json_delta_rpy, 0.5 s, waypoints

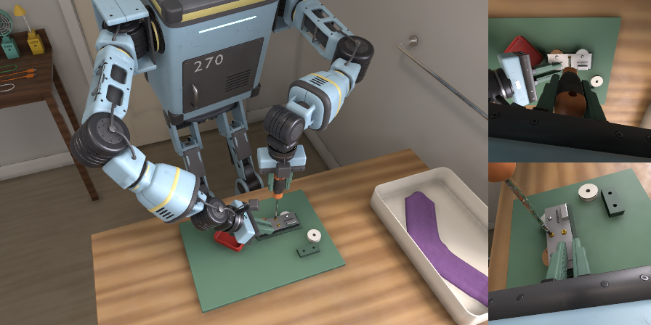R 489 -89 46, 15 75 -65, 98 -20 0, 10. L 471 -49 187, -2 1 -100, 42 91 0, 32. Base. Camera 993 -451 942, -61 35 -72, 51 86 -1

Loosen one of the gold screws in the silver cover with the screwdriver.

{"right": {"position": {"x": 0.3, "y": 0.0, "z": -0.1}, "rotation": {"roll": 0.0, "pitch": 0.0, "yaw": -0.1}, "grip": 0.00}, "left": {"position": {"x": 0.2, "y": -0.7, "z": -4.3}, "rotation": {"roll": 0.0, "pitch": -0.2, "yaw": -5.1}, "grip": 0.00}, "base": {"forward": 0.0, "left": 0.2, "turn_left": 0.0}}
